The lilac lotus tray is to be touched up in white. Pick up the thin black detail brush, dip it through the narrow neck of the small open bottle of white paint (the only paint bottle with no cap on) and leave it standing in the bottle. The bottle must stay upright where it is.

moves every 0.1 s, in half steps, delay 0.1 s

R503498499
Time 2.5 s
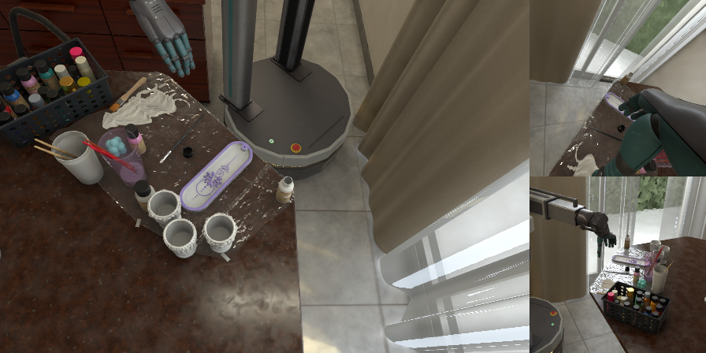C563 R465659406500600500572500430093t515490622i521603619m504605623r487605619l472601598e465610436

Rm500499500
Ri498500500m500485501r500493502l500498501
Ri496500500m500461494r500464501l501481507
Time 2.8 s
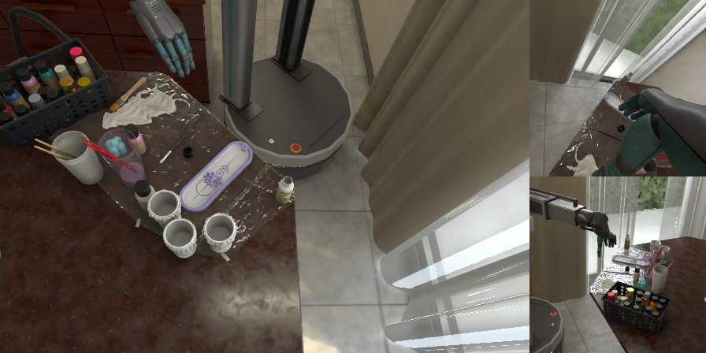C563 R465659406500600500572500430093t515490622i521603619m504604623r487605620l472601598e465610436

Ri495500500m501443477r501442485l504457503
Rm502450466r503440464l509440482
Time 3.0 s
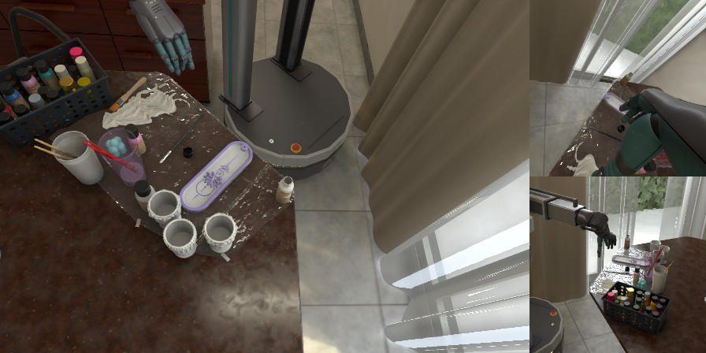C563 R465659406500600500572500430085t515490622i518603619m504577621r487582623l472590604e465610436

Rm502471471r504463462l509452467
Rm501489484r503485473
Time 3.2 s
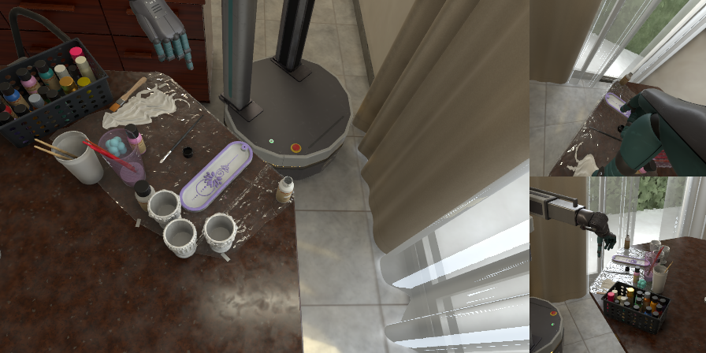C563 R465659406500600500572500430068t515490622i516603619m505542598r490540598l477546595e465610436

Rm501497494r501496488l502495487
Rr500498494l502499494
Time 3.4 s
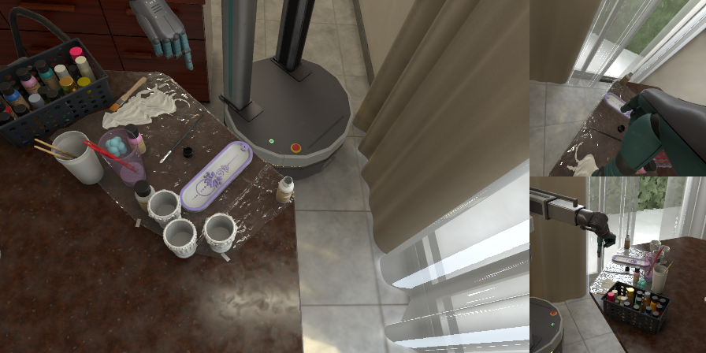C563 R465659406500600499572500430065t515490622i516603619m506537589r491533582l481533575e465610436

R503502495499504502500t500504500i499497501r500499497l501499497
R505508485496510504500t500508500i499494502
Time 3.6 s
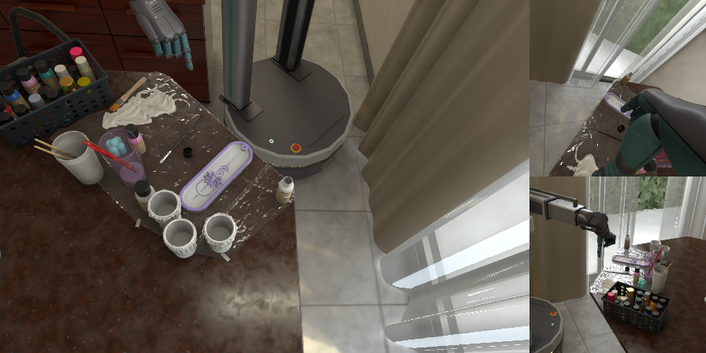C563 R465659406500600499572500430065t515490622i516603619m506537587r491532579l481533572e465610436

R506512478495518506500t500510500i500491503
R508512479495526506500t500510499i500490502
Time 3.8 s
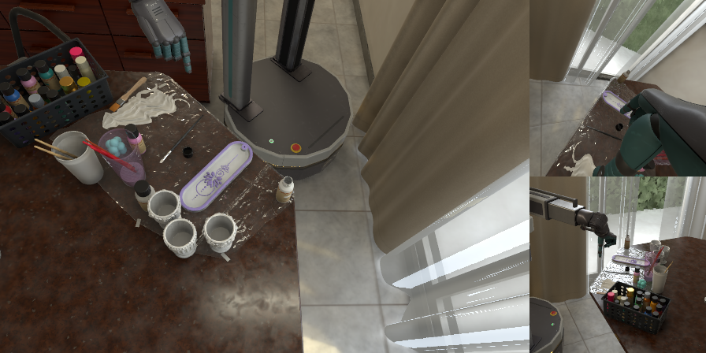C563 R466661404498600498568500427057t515496622i515599620m507537587r491531579l481532571e466610436

R508512479494536504500t500510496i500490497
R507514481495544502500t500511489i500490491
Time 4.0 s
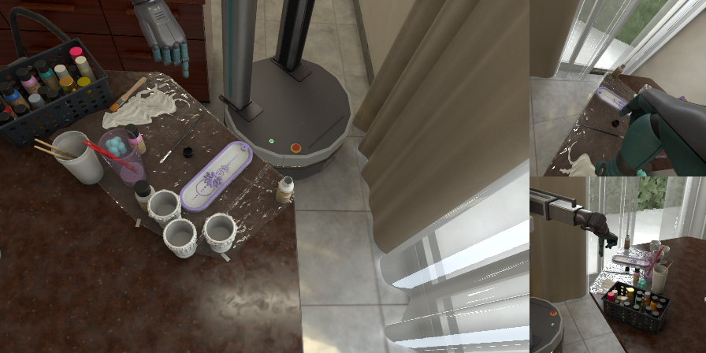C563 R466662402496600497560500420047t515502622i515592621m507537587r491531578l481532571e469611437

R505514480495552502500t500510487i500490486
R507514481493556501500t501509489i501490487
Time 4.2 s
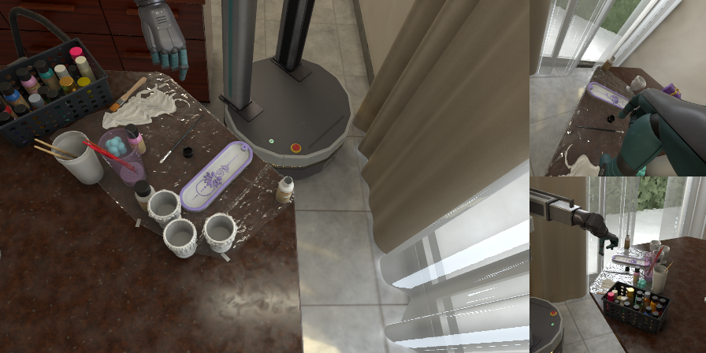C563 R466664400495600496545498411036t515510615i515585616m507537587r491531578l481532571e473613438

R506514483494558499500t501509493i501490492
R506516483496558498500t502510495i502490497
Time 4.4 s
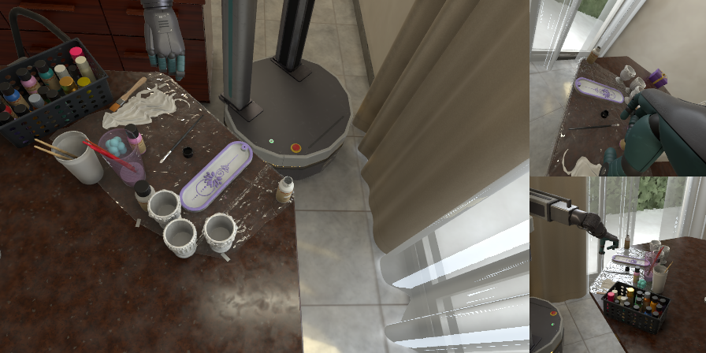C563 R467665398494600494526496404027t516515608i516578607m507537587r491531578l481532571e478615440

R507518481496558498500t501510497i501491499
R507520481497560496500t501511498
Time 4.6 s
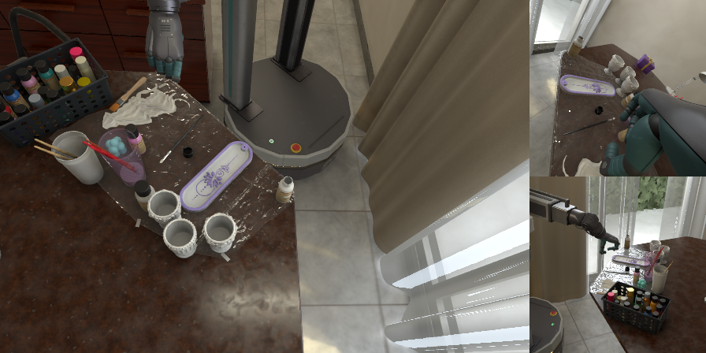C563 R467667396494600495505495400018t517522605i517572606m507537587r491531578l481532571e484617441

R506518483499560497500t500507499i500495499
R506520483499560497500t500501500i501495500
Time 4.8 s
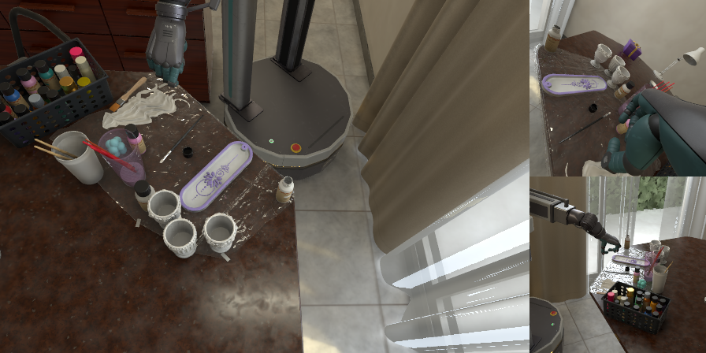C563 R467669394495600495484494402010t517528604i517569605m507537587r491531578l481532571e489619440

R507520481500558496500t500499500
R507520481502558496500t500501500i500498500
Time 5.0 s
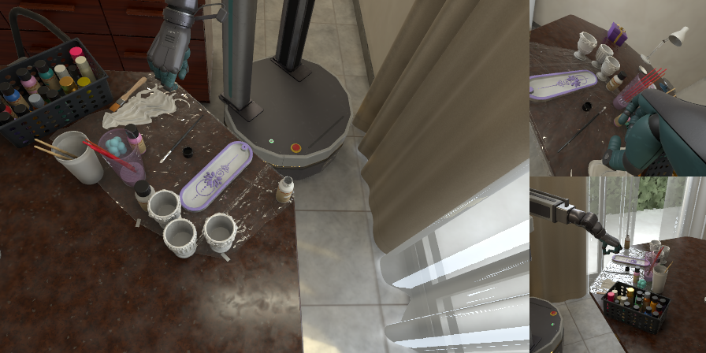C563 R468671393496600496463495407007t517529604i518565605m507537587r491531578l481532571e495620439

R506522483502558496500t500503500
R506522483504558496500t500502499i500496498m500500499r500500499
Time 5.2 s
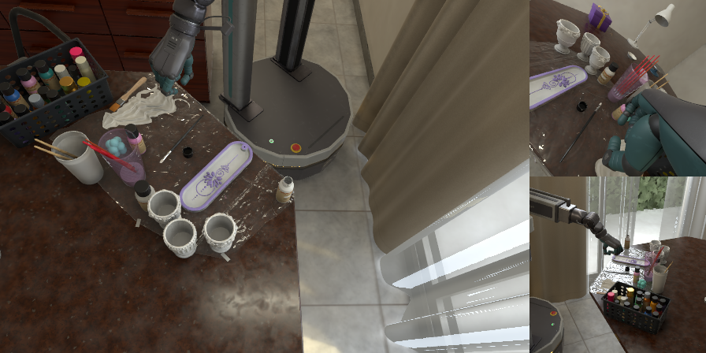C563 R468674391497600497444496417006t517530604i518564605m507537587r491531578l481532571e499622435

R506522483504560496500t501506497i502492496m500498496r500499496l501500497
R506522483503560499500t501500500i500499500m499500500r500500499l501500500
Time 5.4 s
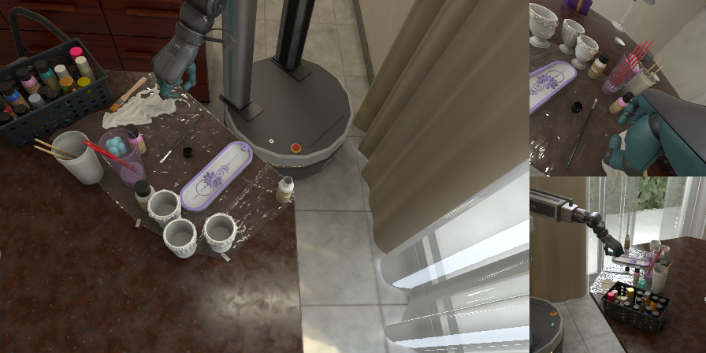C563 R469676389499600499428499430003t517531603i518562604m507536587r491531578l481532571e503623431

R507524486500560500500t500500501i499503501m500500501
R507524486500558500500i499505502m500501502
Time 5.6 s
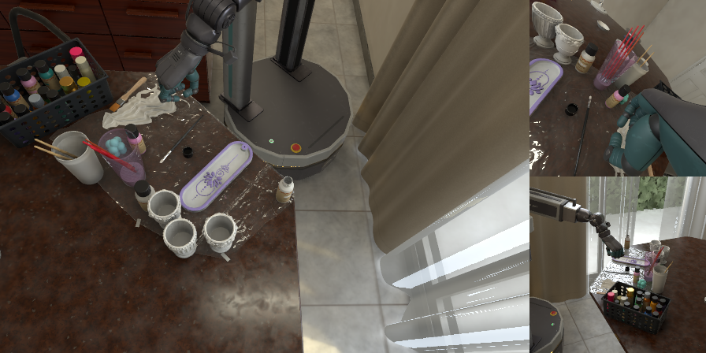C563 R469679387499600500415499447000t518533603i519560603m506536586r491531577l482532569e507625426

R505524485500560500500r500500501
R505524485502560501500
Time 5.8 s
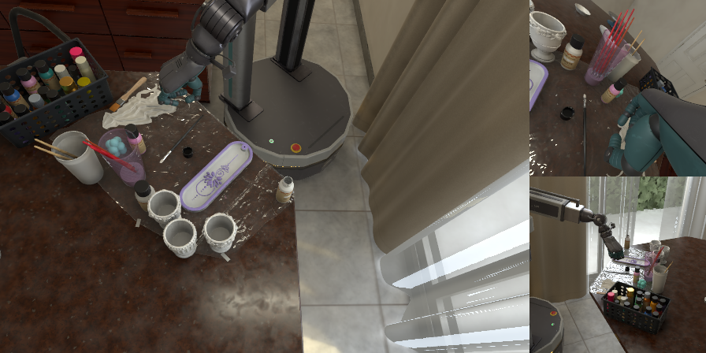C563 R470681386500600500406500467003t518532604i518563604m506536587r491531578l482532570e509627420

R507524486502560501500
R507524486500558500500
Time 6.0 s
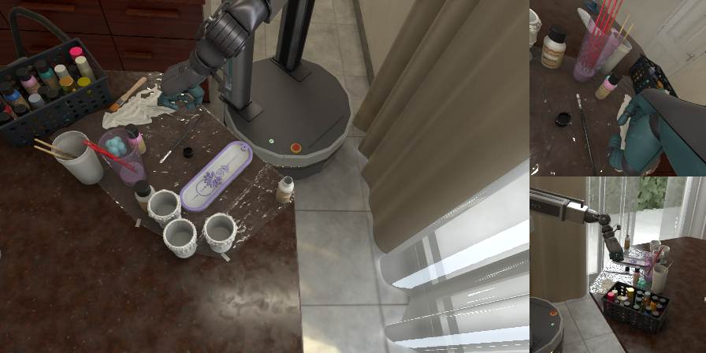C563 R470684385500600500401500488003t518532604i518564605m506536587r491531578l482532570e511630414

R506524487499558502500
R505522489500554500500
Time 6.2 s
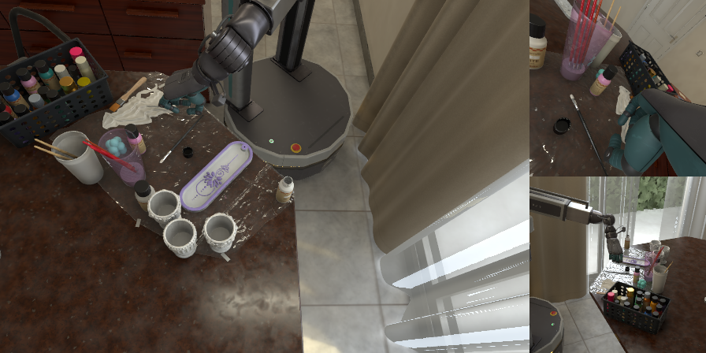C563 R471687383500600500400500509003t518532604i518564605m506536587r491531578l482532570e512632407

R505522489500548500500
R505524489500542500500
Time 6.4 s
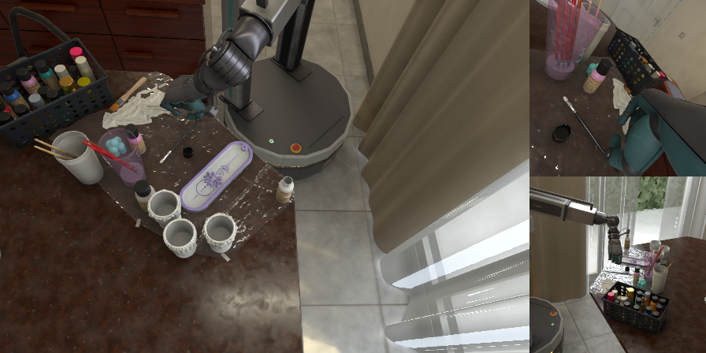C563 R471689382500600500404500528003t518532604i518564605m506536587r491531578l482532570e512634401

R505526489500536500500
R505528489501530498500
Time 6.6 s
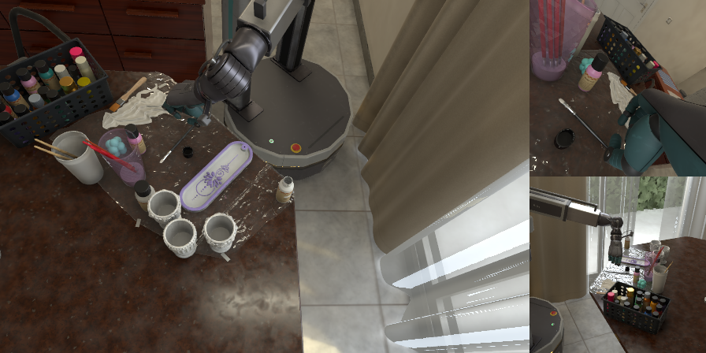C563 R471692381499600500409500542003t518532604i518564605m506536587r491531578l482532570e511637396

R504528491501520498500
R504526493502510501500
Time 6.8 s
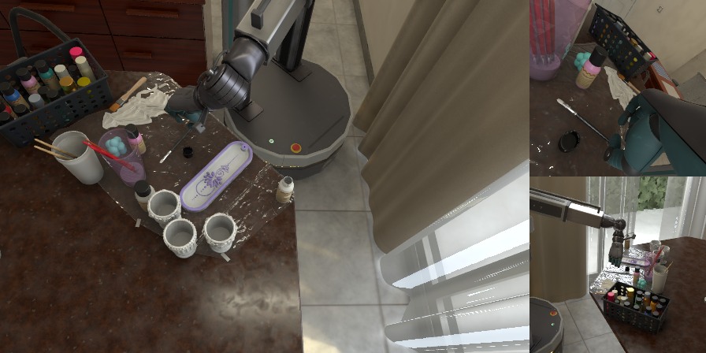C563 R472695380500600500414500551003t518532604i518564605m506536587r491531578l482532570e510639391

R503518495
R504508497500500500500
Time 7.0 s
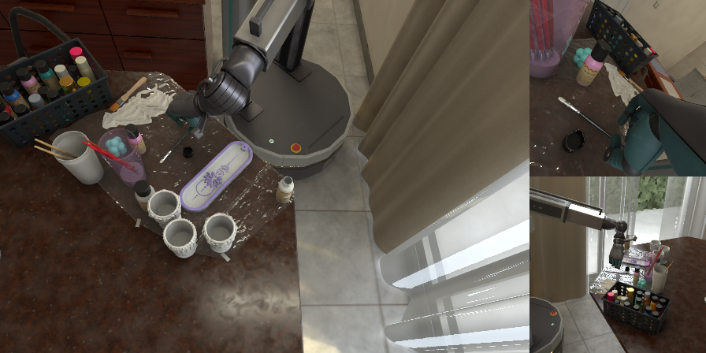C563 R472698380499600500415499553003t518532604i518564605m506536587r491531578l482532570e510642389

hold
R502498501
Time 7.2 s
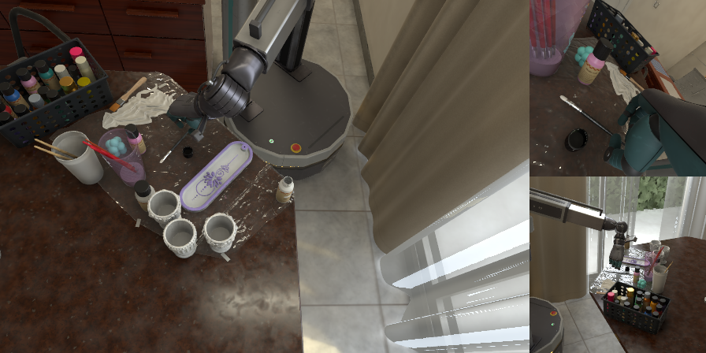C563 R472698379500600500415500553003t518532604i518564605m506536587r491531578l482532570e510643389

hold
hold
hold
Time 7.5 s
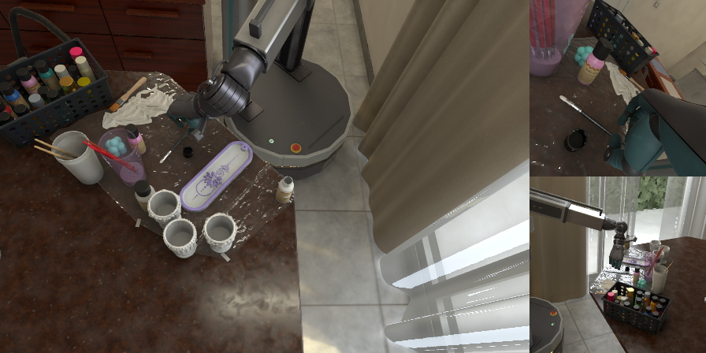C563 R472698379500600500415500553003t518532604i518564605m506536587r491531578l482532570e510643389

R503498499
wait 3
R502502501
R501506503
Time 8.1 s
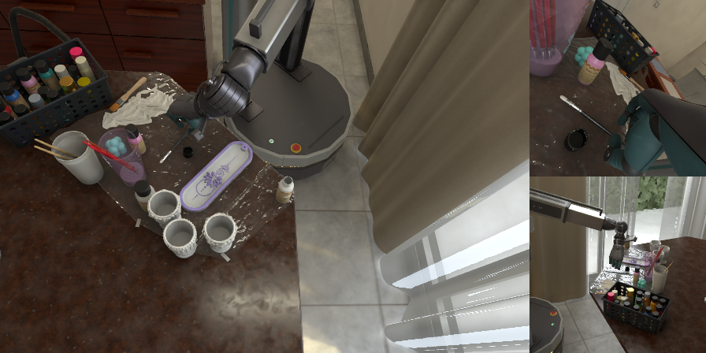C563 R472698379500600500415500553003t518532604i518564605m506536587r491531578l482532570e510643389

R499508502
R497508501
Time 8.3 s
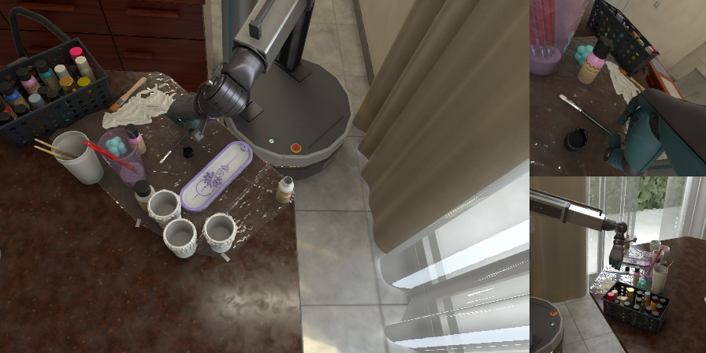C563 R472699380500600500415500553003t518532604i518564605m506536587r491531578l482532570e510643389

R497510501
R499510502
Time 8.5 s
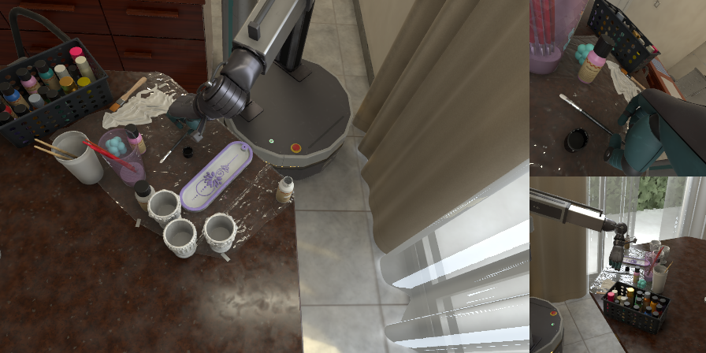C563 R471700380500600500415500553003t518532604i518564605m506536587r491531578l482532570e510644389

R502510501
R502510501
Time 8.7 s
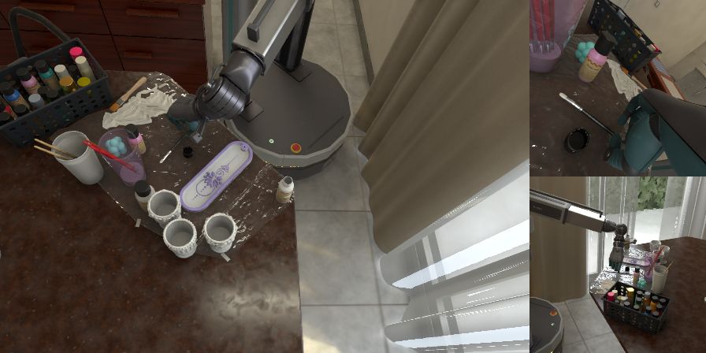C563 R471702380500600500415500553003t518532604i518564605m506536587r491531578l482532570e509645389

R503510499
R503510499
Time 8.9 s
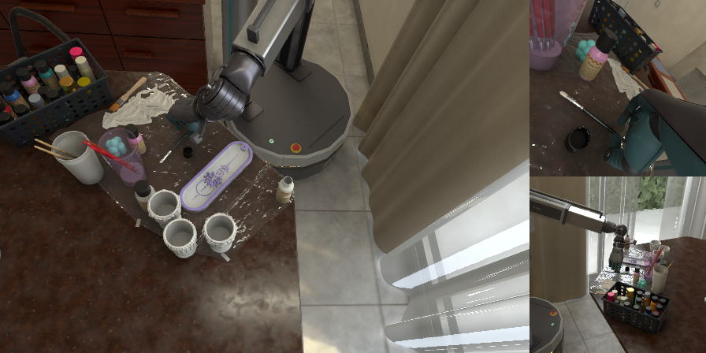C563 R471703380500600500415500553003t518532604i518564605m506536587r491531578l482532570e509646389

R503510499
R502512501
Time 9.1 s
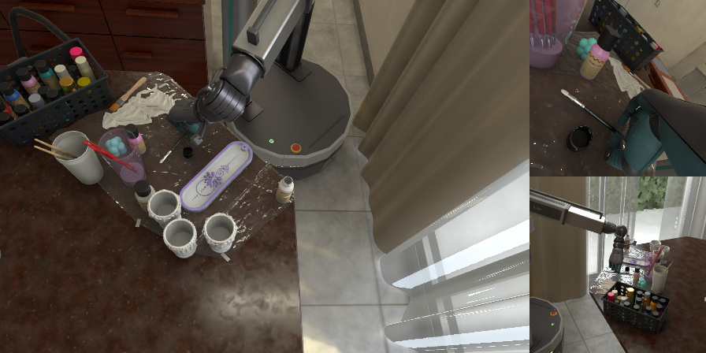C563 R471704380500600500415500553003t518532604i518564605m506536587r491531578l482532570e509647389

R502512501
R500510500
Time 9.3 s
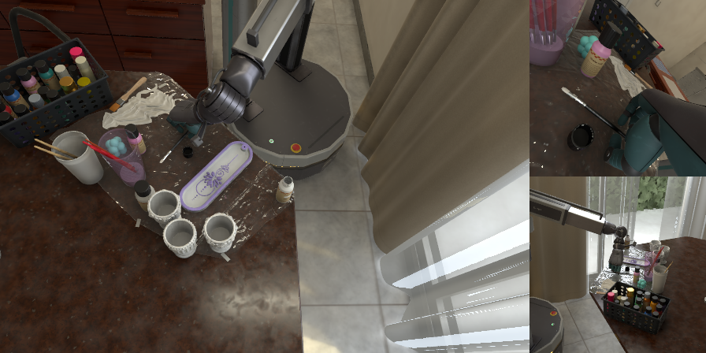C563 R471705380500600500415500553003t518532604i518563604m506536587r491531578l482532570e509649389

R503498499t500499500
hold
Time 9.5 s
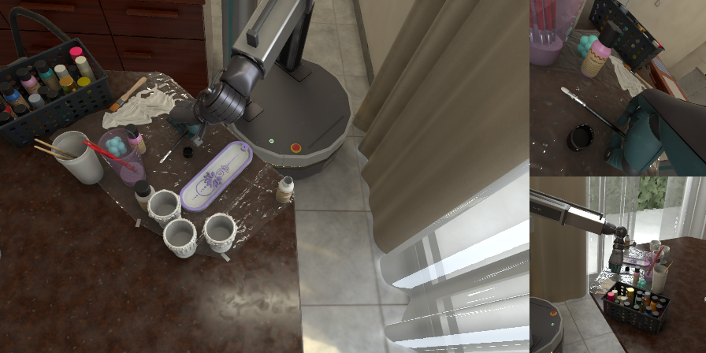C563 R471705380499600500415500553002t517532603i518563603m506536587r491531578l482532570e509649389

Ri499501502
hold
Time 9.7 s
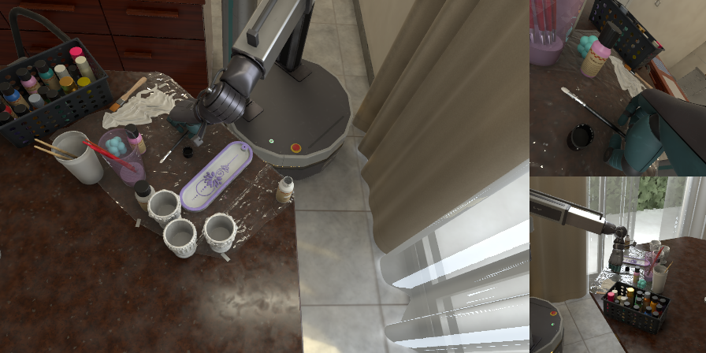C563 R471705380500600500415500553004t518531604i518564605m506536587r491531578l482532570e509649389

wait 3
R501504498t500502500i500499500
Rt500505500i501495499
hold
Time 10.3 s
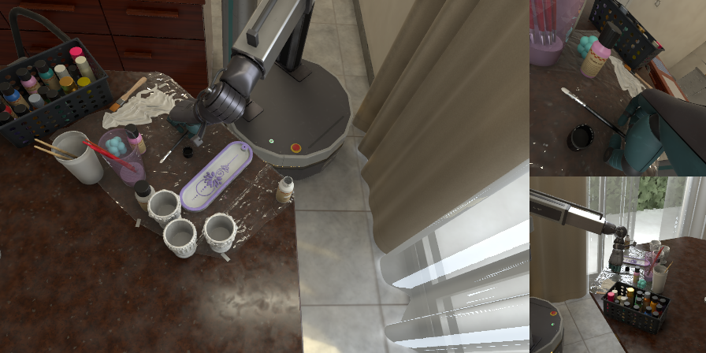C563 R471705380499600500415499553003t518532604i518563604m506536587r491531578l482532570e509649389

R503502499i501496500
Rt500502500i500496499
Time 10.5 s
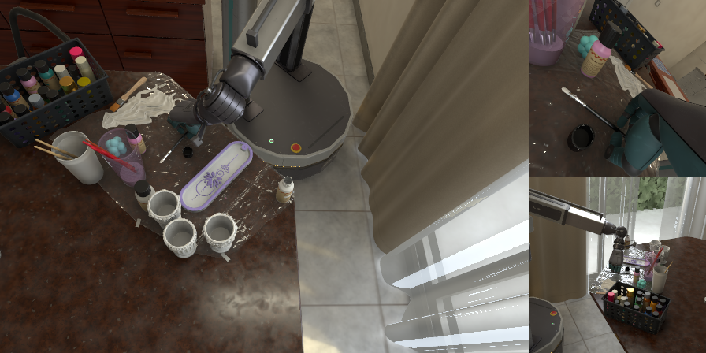C563 R471705380500600500415500553000t518535604i519559603m506536587r491531578l482532570e509649389

Ri500496499
Rt500502500i500496499
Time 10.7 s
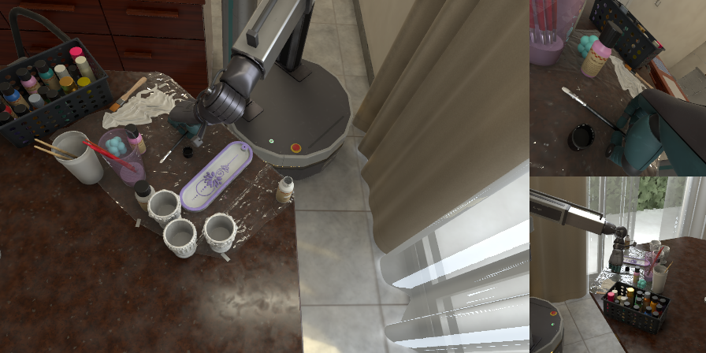C563 R471705380500600500415500553000t518537603i519557603m506536587r491531578l482532570e509649389

Rt500503501i501497500
Rt500504501i500498500
